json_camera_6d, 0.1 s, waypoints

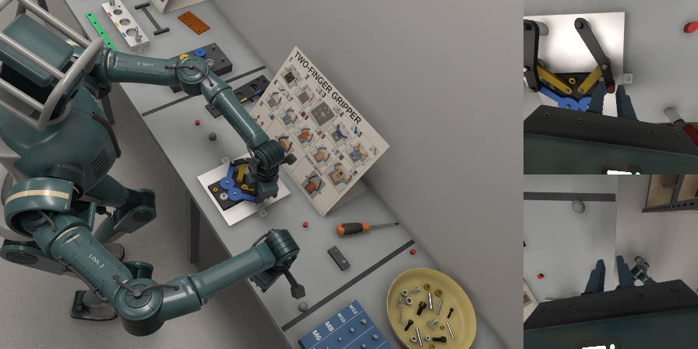R 15 263 1135, -12 53 84, -66 58 -47, 22. L -9 61 1321, -14 53 84, 32 82 -47, 21. Base. Camera 1995, 13 -53 -84
{"right": {"position": [0.015, 0.263, 1.135], "rotation": [0.737, 0.615, -0.281, -0.665, 0.583, -0.467], "gripper": 0.022}, "left": {"position": [-0.009, 0.061, 1.321], "rotation": [0.938, -0.204, 0.281, 0.320, 0.823, -0.469], "gripper": 0.021}, "base": [0.000, 0.000, 0.000]}

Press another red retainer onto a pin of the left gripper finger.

{"right": {"position": [0.016, 0.262, 1.136], "rotation": [0.736, 0.618, -0.277, -0.665, 0.581, -0.470], "gripper": 0.022}, "left": {"position": [-0.009, 0.061, 1.321], "rotation": [0.939, -0.204, 0.278, 0.318, 0.824, -0.469], "gripper": 0.021}, "base": [0.000, 0.000, 0.000]}
